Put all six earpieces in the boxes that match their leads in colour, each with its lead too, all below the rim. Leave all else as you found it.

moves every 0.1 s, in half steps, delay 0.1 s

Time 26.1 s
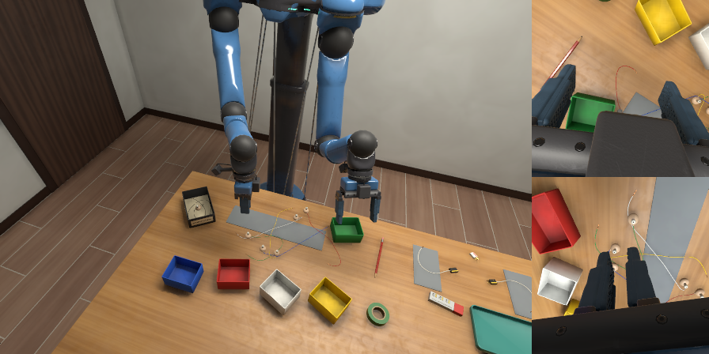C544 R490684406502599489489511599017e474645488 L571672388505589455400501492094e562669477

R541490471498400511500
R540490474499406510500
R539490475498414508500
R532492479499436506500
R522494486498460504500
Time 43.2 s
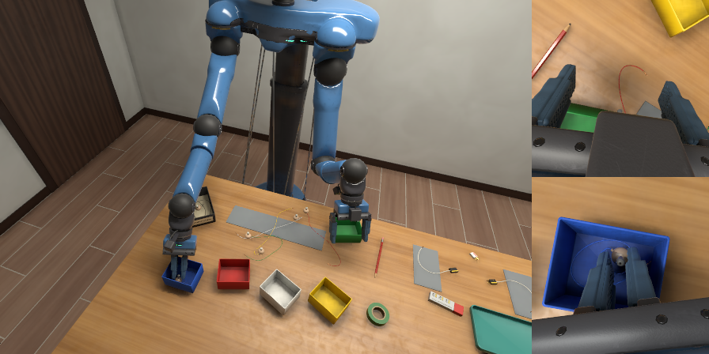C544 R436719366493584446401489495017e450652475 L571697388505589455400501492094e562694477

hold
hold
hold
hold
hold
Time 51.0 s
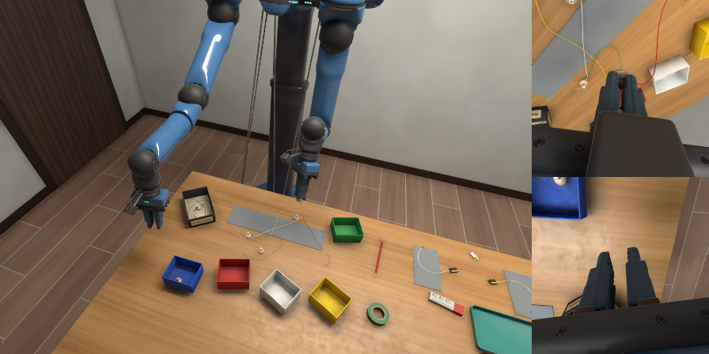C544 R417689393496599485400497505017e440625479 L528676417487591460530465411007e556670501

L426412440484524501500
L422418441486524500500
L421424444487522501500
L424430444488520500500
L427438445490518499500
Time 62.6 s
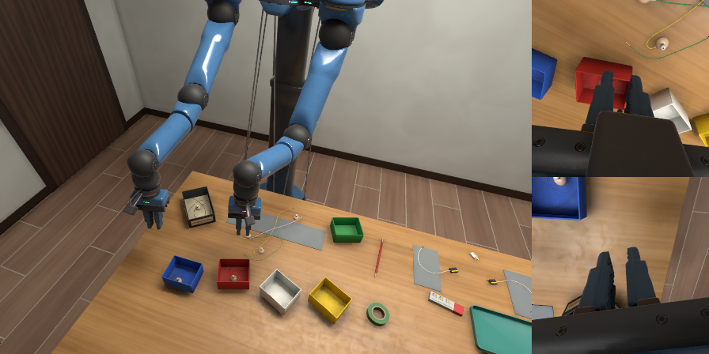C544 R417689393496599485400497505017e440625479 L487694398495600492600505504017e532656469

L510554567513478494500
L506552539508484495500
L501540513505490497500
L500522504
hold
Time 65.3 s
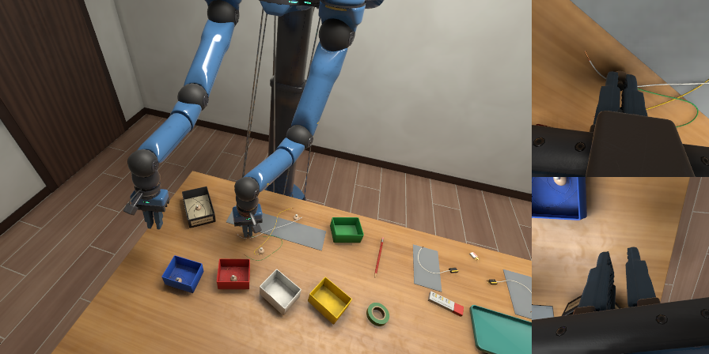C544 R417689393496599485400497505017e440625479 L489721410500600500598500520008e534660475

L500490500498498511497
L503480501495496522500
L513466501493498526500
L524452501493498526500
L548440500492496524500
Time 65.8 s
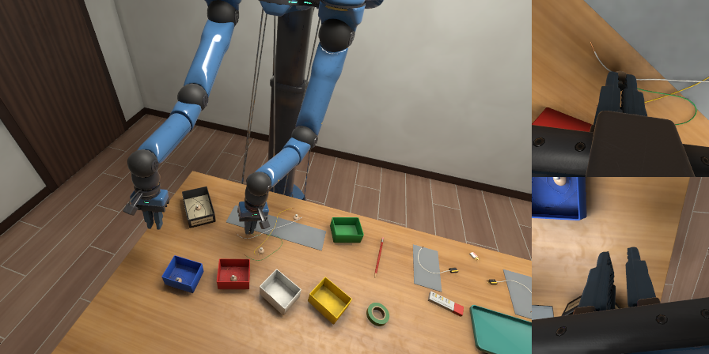C544 R417689393496599485400497505017e440625479 L491713410481598495596519521007e542664482

L571430500490496525500
L578422500487496525500
L578418502486498523500
L577412505485500521500
L581406508481502519500
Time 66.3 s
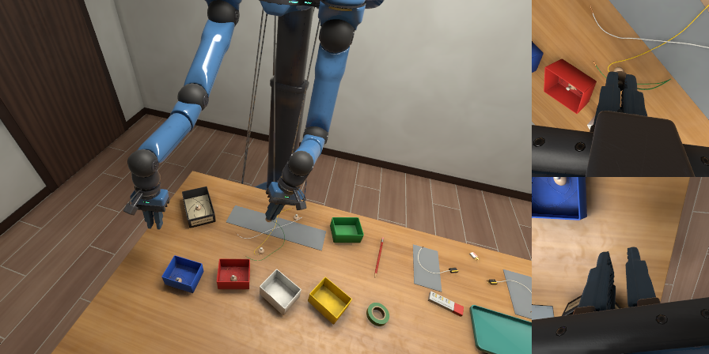C544 R417689393496599485400497505017e440625479 L512691410460590482588543519007e554669492

L580404510479504518500
L581404512477504520500
L582404514475504516500
L582406516473504510500
L582408516470502509500
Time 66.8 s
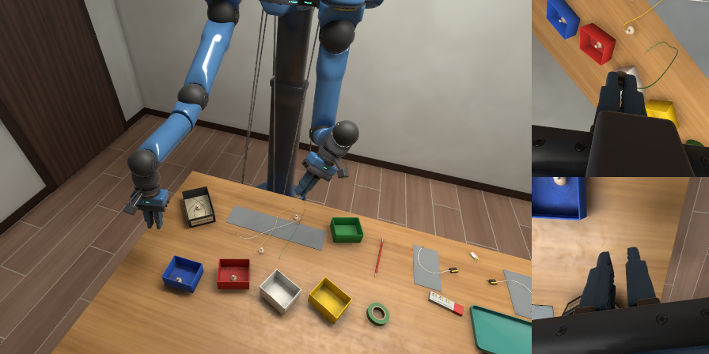C544 R417689393496599485400497505017e440625479 L534664414446576464580559504007e561670497

L579412516469502508500
L578418514470502505500
L577424512471500502500
L573434510472498501500
L570444510478496502500
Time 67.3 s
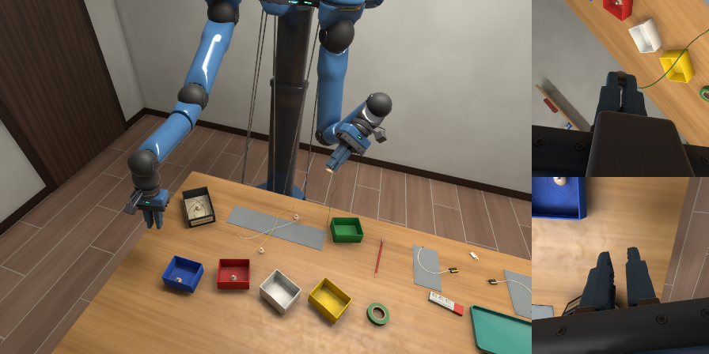C544 R417689393496599485400497505017e440625479 L556642418443560444578561486007e567669496

L565458508483492504500
L556472507487490506500
L548486505492490510500
L540496503494490513500
L527500502495492515500
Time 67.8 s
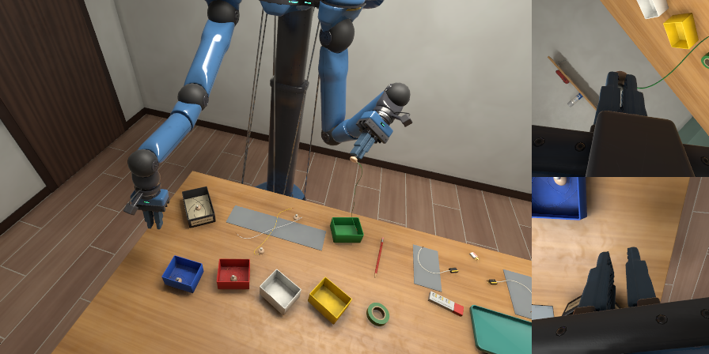C544 R417689393496599485400497505017e440625479 L570636420444549433574566486007e571669498

L515500502498496515500
L508500502
L503498501
hold
hold
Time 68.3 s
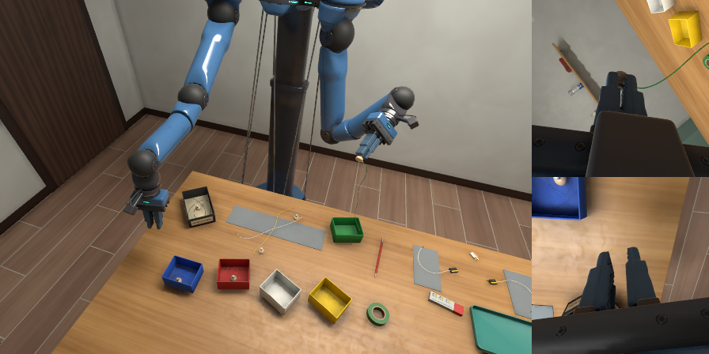C544 R417689393496599485400497505017e440625479 L573636421442544432570570486007e571669499

hold
hold
hold
hold
hold
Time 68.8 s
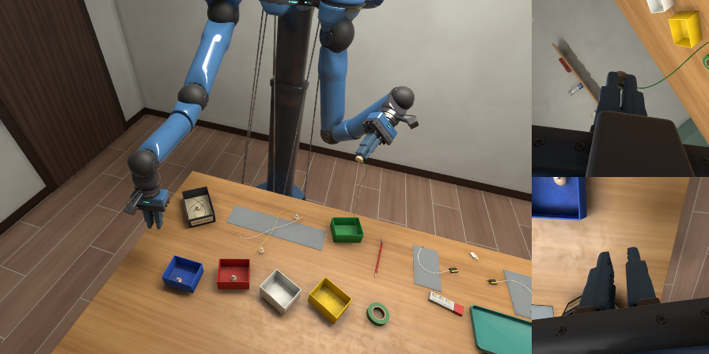C544 R417689393496599485400497505017e440625479 L573636421442544432570570486007e571669499

hold
hold
hold
hold
L499504503
L500510507502498499500
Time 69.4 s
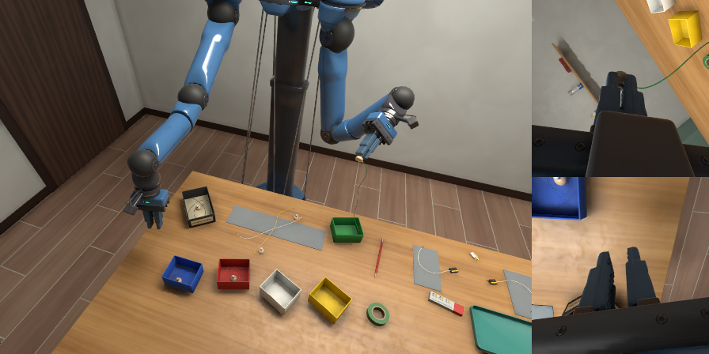C544 R417689393496599485400497505017e440625479 L572636421442545432570570486007e570670499

L501514513503498498500
L502518518505498497500
L501524521508498497500
L503528519508496497500
L504534517509494496500
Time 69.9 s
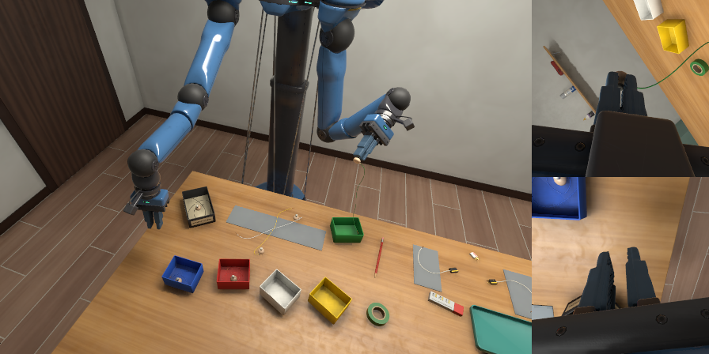C544 R417689393496599485400497505017e440625479 L573642425445550433572569492007e567670504

L504540514515492497500
L508544509523484502500
L509548503529476508500
L509552496540460517500
L512556492551444527500
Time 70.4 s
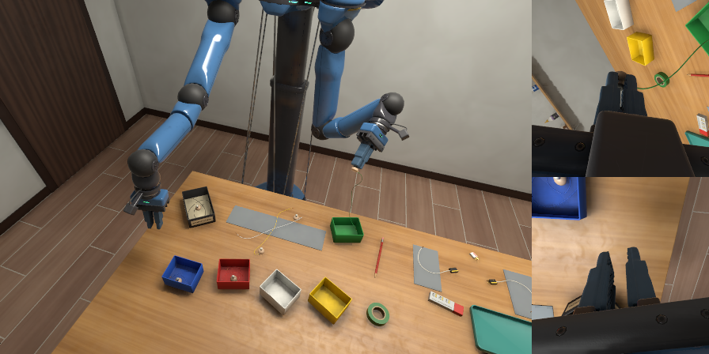C544 R417689393496599485400497505017e440625479 L575655427455563437565572524007e562671509

L511558488558432534500
L511558484560424535500
L510558482558418532500
L509558480554414529500
L508556476547412529500
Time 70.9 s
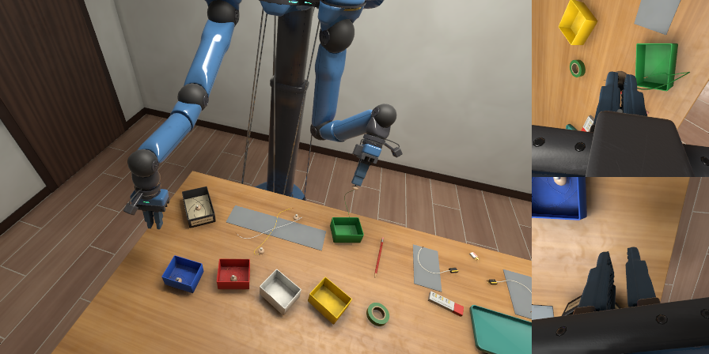C544 R417689393496599485400497505017e440625479 L578671422474583451499551586007e562671507

L505552475542412528500
L503548475537410528500
L500544474533410526500
L499540477531410526500
L499538479528410522500
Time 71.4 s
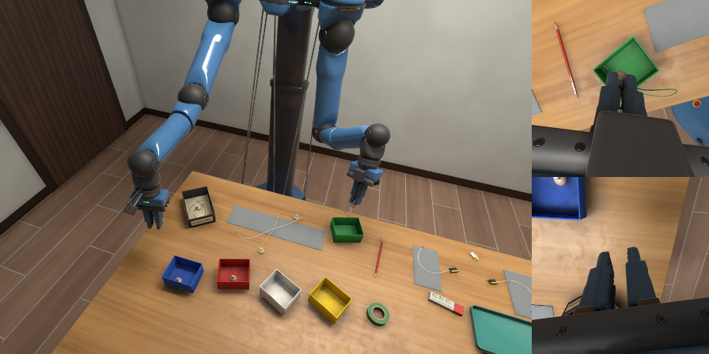C544 R417689393496599485400497505017e440625479 L578685415487593466421511561007e563670500

L499538479525408520500
L499540484524406518500
L499538491521406518500
L500536496518408517500
L503534501517408515500
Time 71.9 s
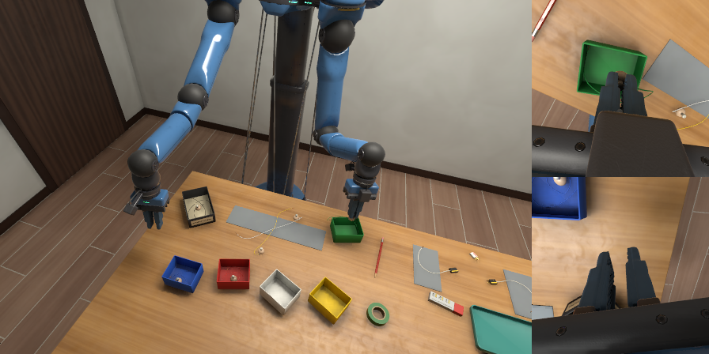C544 R417689393496599485400497505017e440625479 L578696411494598479403489477007e563669495

L506534506516406514500
L508534512514408510500
L510532515511408510500
L509532518511408510500
L510532520510408508500
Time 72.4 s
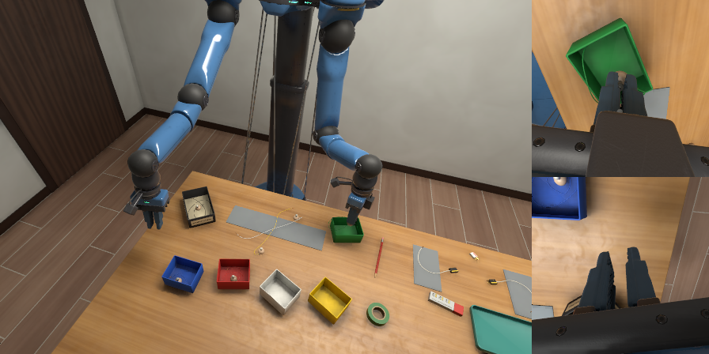C544 R417689393496599485400497505017e440625479 L580706414498599489459489409007e563670495

L511530517509406506500
L510530515509404506500
L509526511506404506500
L506522506505404504500
L503520501505402504500
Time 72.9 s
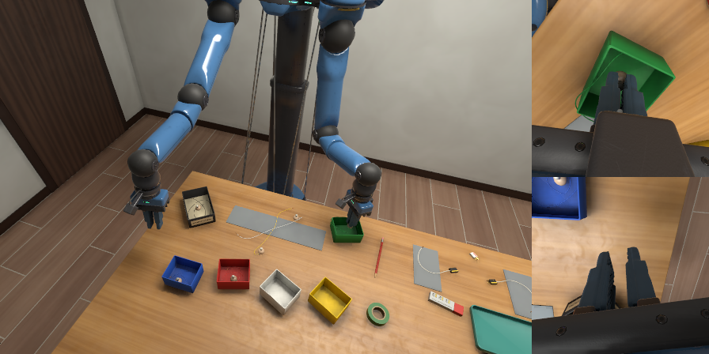C544 R417689393496599485400497505017e440625479 L583713418499600495548496412007e563670496

L503518498504402502500
L503516501504402502500
L499516503504402502500
L498516504503412501500
L498512504502428499500
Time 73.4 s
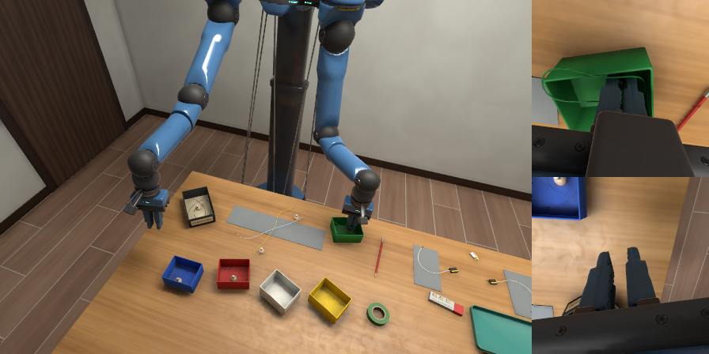C544 R417689393496599485400497505017e440625479 L583719418500600499599500485007e563670495

L498506504500458500500
L499502503500486500500
hold
hold
hold
L499490498497512502500
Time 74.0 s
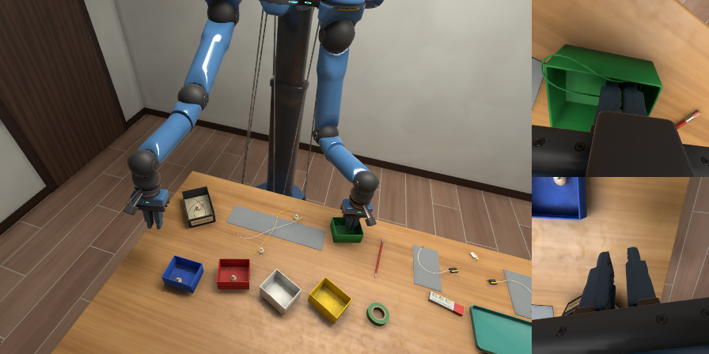C544 R417689393496599485400497505017e440625479 L583720418500600499600500504007e563670496

L497480499493526504500
L497470502491546504500
L498462504486566504500
L495456503483584504500
L494452502481594500500
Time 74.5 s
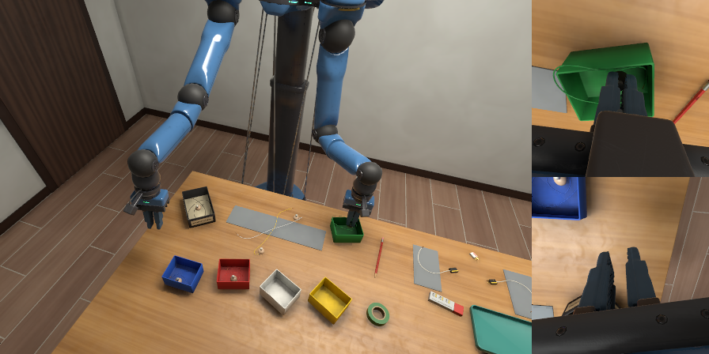C544 R417689393496599485400497505017e440625479 L582711419494599490589501454007e563670499

L494452502479596497500
L495454503477596493500
L497454502475596490500
L496452500474596488500
L494452502472596487500
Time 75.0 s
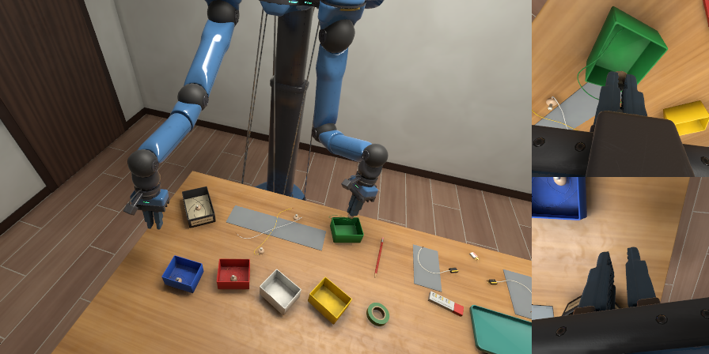C544 R417689393496599485400497505017e440625479 L580697419485596477516479404007e563671502

L495454503470594486500
L497456502468592483500
L496456500465590479500
L494454502463590476500
L494454502462590474500
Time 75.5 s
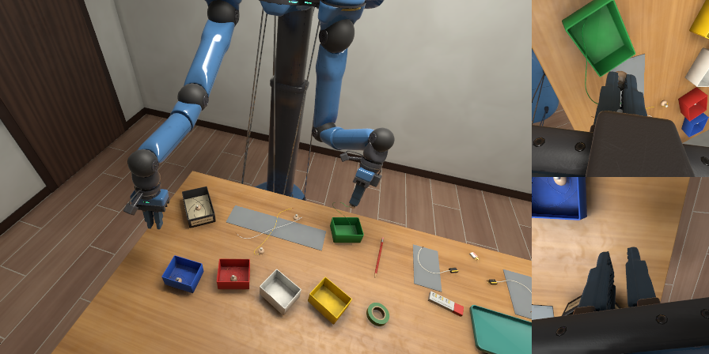C544 R417689393496599485400497505017e440625479 L579685419476590464433457439007e563671504

L496456500461588473500
L496456500460586471500
L497454502458584468500
L496456500455582467500
L494456502454580465500
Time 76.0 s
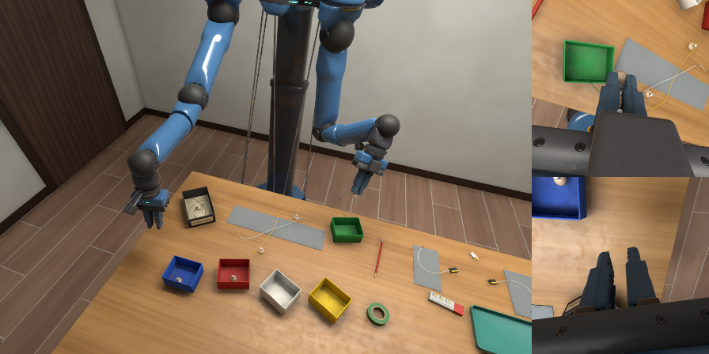C544 R417689393496599485400497505017e440625479 L578672420466582453406476525007e564671503

L494456502450578463500
L497456502449578461500
L497456502448576460500
L494456502446572456500
L496458500443570456500
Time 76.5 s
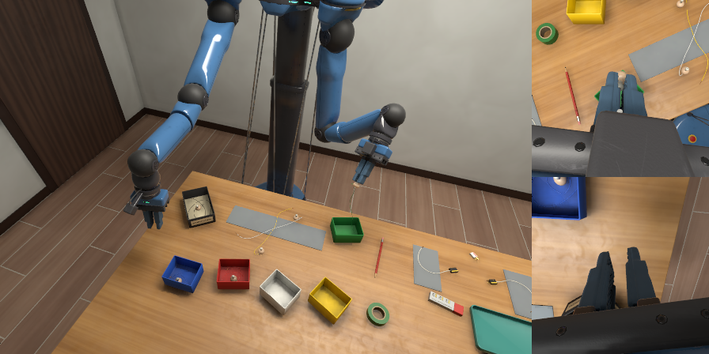C544 R417689393496599485400497505017e440625479 L576660420458570443450534580007e566670503

L496458500443568456500
L496456500442566454500
L494456502440562451500
L495458503439560449500
L495458503438558447500
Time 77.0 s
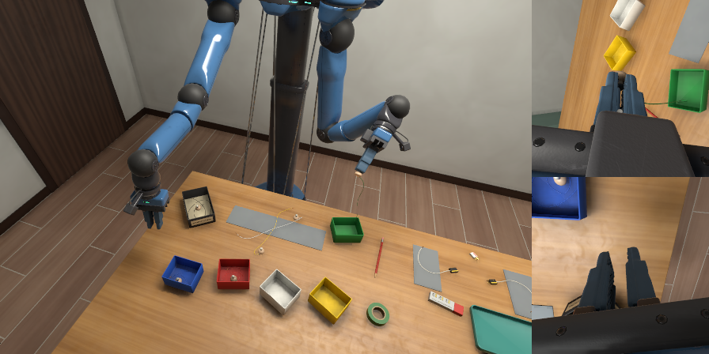C544 R417689393496599485400497505017e440625479 L575648421449558436524581554007e568670501

L496456500438554447500
L496458500441548452500
L497462502446540461500
L497472502461528473500
L498480501475516483500
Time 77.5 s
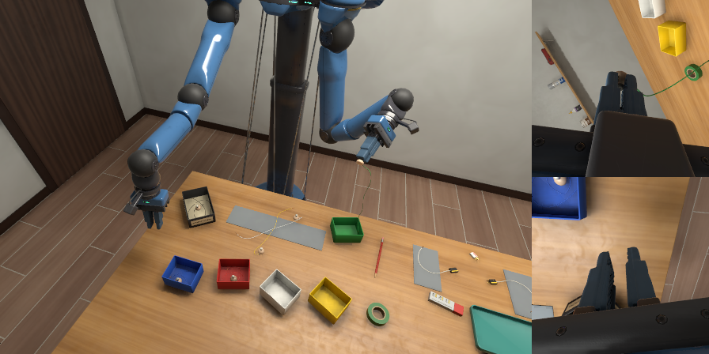C544 R417689393496599485400497505017e440625479 L574638421443546432568573493007e570670500

L500488500487508491500
hold
hold
hold
hold
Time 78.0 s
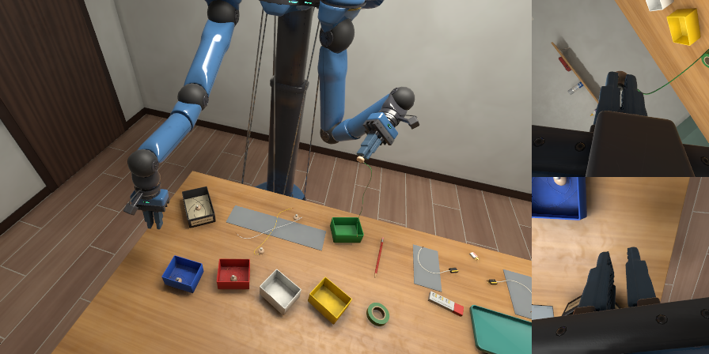C544 R417689393496599485400497505017e440625479 L574636421442544431570570486007e571670500

hold
hold
hold
hold
hold
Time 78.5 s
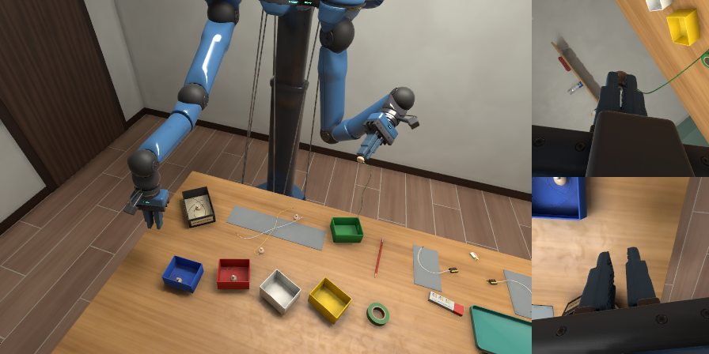C544 R417689393496599485400497505017e440625479 L574636421442544431570570486007e571670500

hold
hold
hold
hold
hold
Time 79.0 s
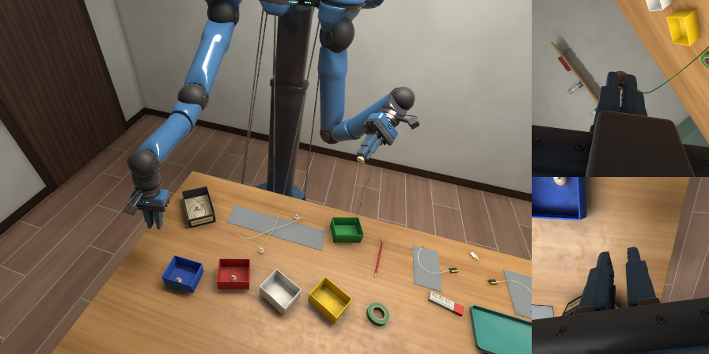C544 R417689393496599485400497505017e440625479 L574636421442544431570570486007e571670500

hold
hold
hold
hold
hold
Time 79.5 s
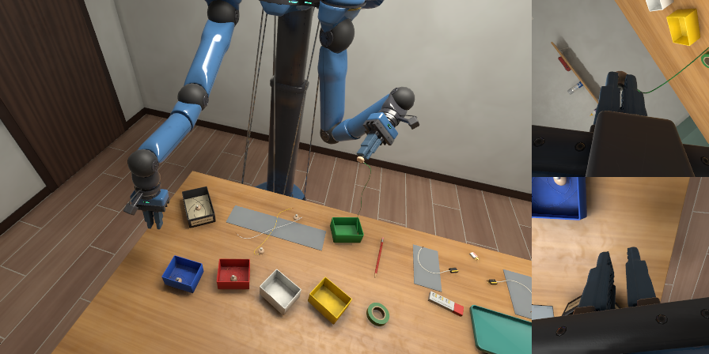C544 R417689393496599485400497505017e440625479 L574636421442544431570570486007e570670500

hold
hold
hold
hold
hold
L500502504
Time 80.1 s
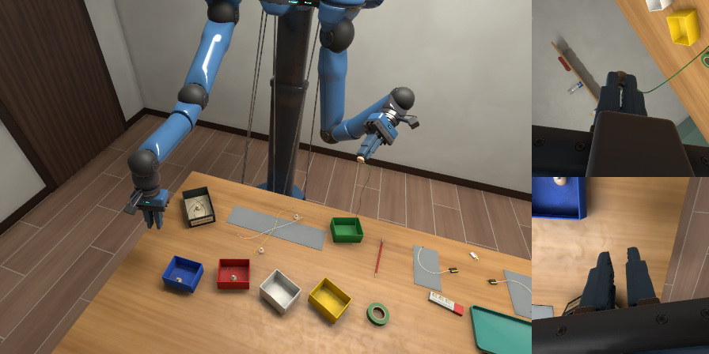C544 R417689393496599485400497505017e440625479 L574636421442544431570570486007e570670500

L502506511501498502500
L504510517503496501500
L504514521504496500500
L505518526506496501500
L507520526506496501500
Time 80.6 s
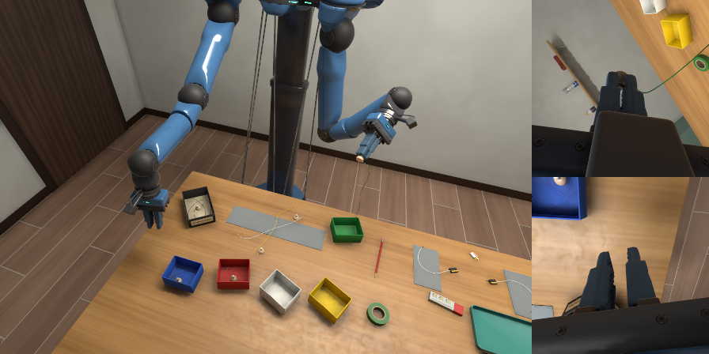C544 R417689393496599485400497505017e440625479 L575640426444546431570571491007e567670504

L508524523507494500500
L507530519510492501500
L506532513511492502500
L507536507513492501500
L507540496519488504500
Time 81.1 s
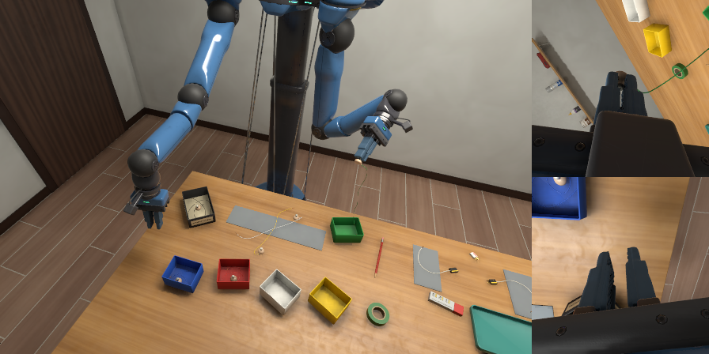C544 R417689393496599485400497505017e440625479 L577648430448552432569572502007e562671509

L506544484528480510500
L505546475539468520500
L506548468547456529500
L504550462555444534500
L503550460559434536500
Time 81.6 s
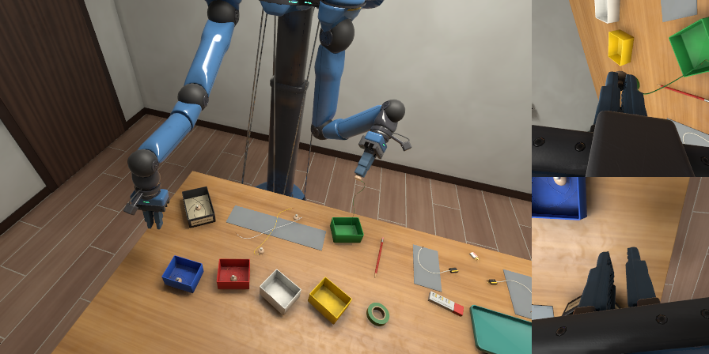C544 R417689393496599485400497505017e440625479 L578662422458567439542574552007e563671507

L503550460558430534500
L503550460554428532500
L504546462551426527500
L504544466547424525500
L506544472541422526500
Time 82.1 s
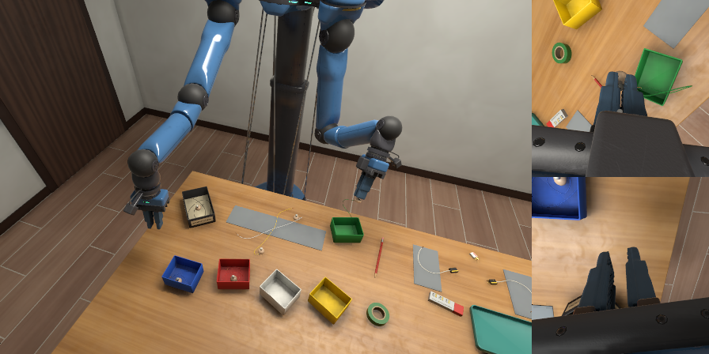C544 R417689393496599485400497505017e440625479 L579675412473585454471538588007e566670498

L508544476535420525500
L511544476534418523500
L514540477534416519500
L520538480531412518500
L523536480527406520500
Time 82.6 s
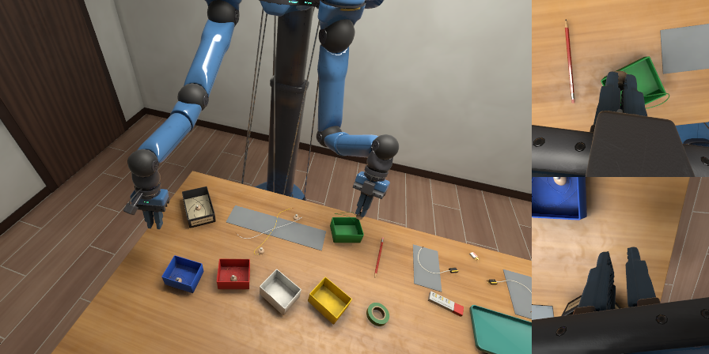C544 R417689393496599485400497505017e440625479 L583687405486593467410502543007e567668491

L525536484525404520500
L527534487524404518500
L527532494521402518500
L524528501517402515500
L520528509514404515500
